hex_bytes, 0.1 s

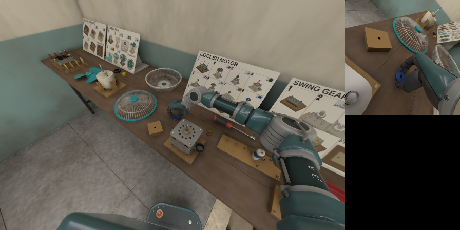R 14 544 450, -1 100 0, -90 -1 44, 28, tips 15 21 124, 23 63 125, 6 66 125, -10 41 57, -22 41 52. Base. Camera 559, 0 76 65, 100 0 0

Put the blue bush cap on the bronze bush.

802800745800800800DBC800800800800800800800800800800800800800800800800800800
